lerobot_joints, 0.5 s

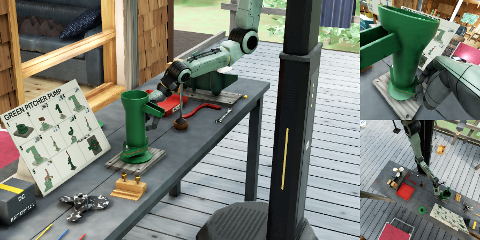R joints -64 3 81 -19 -47 60, 343 488 877, -11 33 -94, 95 31 0, 0, tips 22 41 129, 25 68 131, 8 53 81, -13 49 72. Torso joints 843. Base. Camera -607 2273 1761, 38 -84 -38, -91 -41 1
{"j1.pos": -63.6, "j2.pos": 3.4, "j3.pos": 81.4, "j4.pos": -18.6, "j5.pos": -46.6, "j6.pos": 60.4, "grip.pos": 0, "thumb_x.pos": 22.4, "thumb_y.pos": 41.3, "thumb_z.pos": 129.0, "index_x.pos": 24.9, "index_y.pos": 68.0, "index_z.pos": 131.0, "middle_x.pos": 8.0, "middle_y.pos": 53.1, "middle_z.pos": 81.2, "ring_x.pos": -13.5, "ring_y.pos": 49.3, "ring_z.pos": 72.4, "t1.pos": 842.9, "forward.pos": 0.0, "left.pos": 0.0, "turn_left.pos": 0.0}

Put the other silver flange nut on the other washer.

{"j1.pos": -63.7, "j2.pos": 3.5, "j3.pos": 80.2, "j4.pos": -19.1, "j5.pos": -45.0, "j6.pos": 62.5, "grip.pos": 0, "thumb_x.pos": 22.7, "thumb_y.pos": 44.8, "thumb_z.pos": 127.7, "index_x.pos": 25.4, "index_y.pos": 65.0, "index_z.pos": 129.3, "middle_x.pos": 8.0, "middle_y.pos": 53.1, "middle_z.pos": 80.8, "ring_x.pos": -13.5, "ring_y.pos": 49.7, "ring_z.pos": 72.0, "t1.pos": 842.9, "forward.pos": 0.0, "left.pos": 0.0, "turn_left.pos": 0.0}
